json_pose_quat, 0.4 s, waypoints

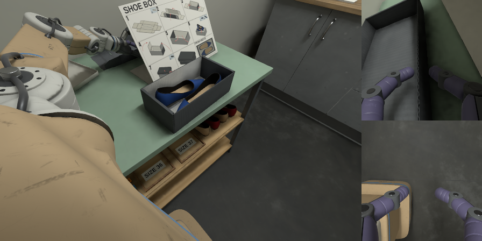R 400 -340 833, 20 0 -98, 0 -100 0, 36, tips 0 -26 146, 0 26 146. L 452 802 830, 83 19 -53, 0 -94 -34, 20, tips 0 18 146, 0 -18 146. Base. Head 49 50. Camera 85 61 1242, 42 49 -77, 76 -65 0
{"right": {"position": [0.400, -0.340, 0.833], "rotation": [0.002, -0.995, 0.000, -0.099], "gripper": 0.036, "thumb": [0.000, -0.026, 0.146], "index": [0.000, 0.026, 0.146]}, "left": {"position": [0.452, 0.802, 0.830], "rotation": [0.153, -0.871, 0.081, -0.460], "gripper": 0.020, "thumb": [0.000, 0.018, 0.146], "index": [0.000, -0.018, 0.146]}, "base": [0.000, 0.000, 0.000], "head": [0.863, 0.871]}

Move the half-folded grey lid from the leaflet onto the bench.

{"right": {"position": [0.399, -0.340, 0.833], "gripper": 0.035}, "left": {"position": [0.454, 0.801, 0.828], "rotation": [0.155, -0.870, 0.079, -0.461], "gripper": 0.013, "thumb": [0.000, 0.015, 0.146], "index": [0.000, -0.014, 0.146]}}
